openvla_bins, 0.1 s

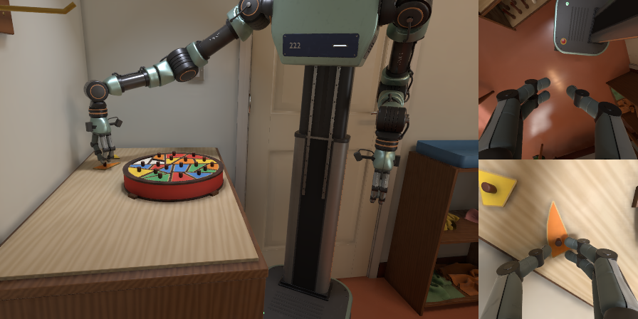R -488 -7 1122, -3 96 29, 80 20 -57, 20, tips 0 -19 145, 12 18 147, -12 18 147. L 416 110 946, -4 96 29, 39 -25 88, 25, tips 0 21 145, 12 -20 147, -12 -20 147. Base. Camera 382, 3 -96 -29

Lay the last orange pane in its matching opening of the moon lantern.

128 131 129 128 128 128 24 128 130 129 128 126 128 128 126 128 128 128 128 128 128 128 50 128 128 128 128 128 128 128 128 128 128 128 128
